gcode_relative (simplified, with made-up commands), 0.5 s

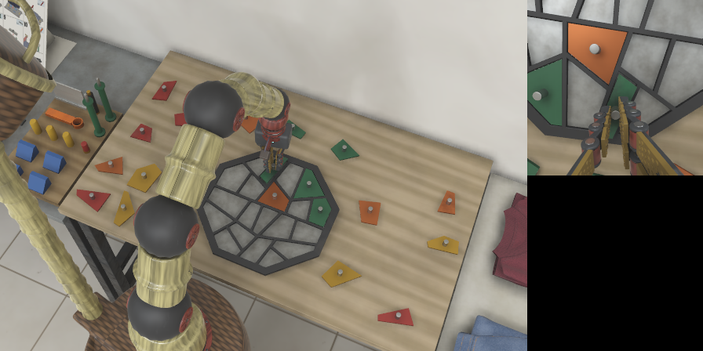R 604 126 47, 2 0 -100, -38 92 -1, 10. Base. Camera -194 -435 1550, 42 32 -85, 59 -81 -1

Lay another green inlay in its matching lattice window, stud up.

G91 G1 X-0.6 Y-0.2 Z-12.7 A0.0 B-0.1 C0.1 S0.0
